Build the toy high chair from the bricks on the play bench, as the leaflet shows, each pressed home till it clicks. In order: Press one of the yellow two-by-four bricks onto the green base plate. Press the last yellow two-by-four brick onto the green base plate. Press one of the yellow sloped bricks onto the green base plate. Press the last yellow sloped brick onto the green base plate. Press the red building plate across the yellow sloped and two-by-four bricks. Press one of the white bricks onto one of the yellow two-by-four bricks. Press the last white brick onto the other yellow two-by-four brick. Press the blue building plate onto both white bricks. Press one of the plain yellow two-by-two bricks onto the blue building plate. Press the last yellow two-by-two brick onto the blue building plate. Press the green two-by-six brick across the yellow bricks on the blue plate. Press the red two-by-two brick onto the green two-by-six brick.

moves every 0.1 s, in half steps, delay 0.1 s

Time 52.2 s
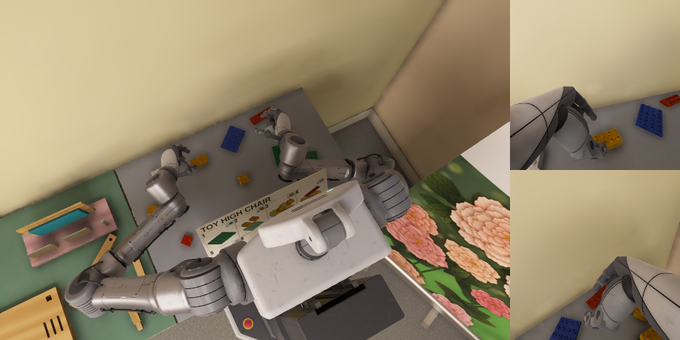C571 R518804397437573527540500592026t514521634i516580635m507547580r489543571e618805353 L456815367548584526547500412029t513481634i516418635m507453580r489456571e401774253

hold
L509512500500498500500
L514528503500496500500
L520538505500494500500
L521538506500494500500
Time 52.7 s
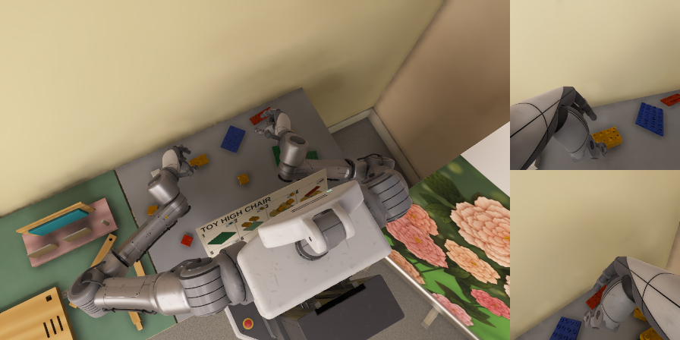C571 R518804397437573527540500592026t514521634i516580635m507547580r489543571e618805353 L457818367548584526548500412029t513481634i516418635m507453580r489456571e403777253

L519532507
L513522504
L508512502
L504506500
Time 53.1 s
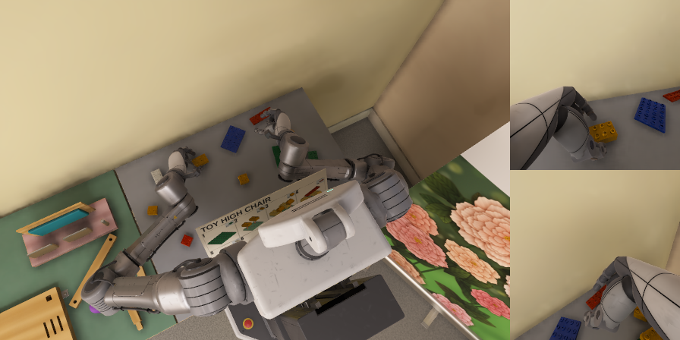C571 R518804397437573527540500592026t514521634i516580635m507547580r489543571e618805353 L461825369548584527550500414029t513481634i516418635m507453580r489456571e408784254

hold
hold
hold
Lt501496500i500503500
Lt501495500i500504500
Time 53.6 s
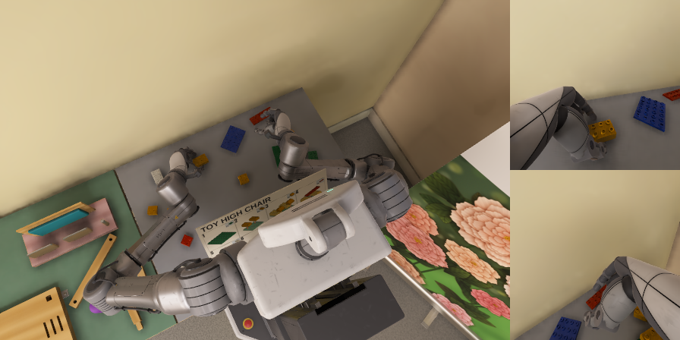C571 R518804397437573527540500592026t514521634i516580635m507547580r489543571e618805353 L461826369548584528550500414029t513481634i516418635m507453580r489456571e409785254

Lt501495500i500504500
Lt501496500i500504500
Lt501496500i500504500
Li500504500
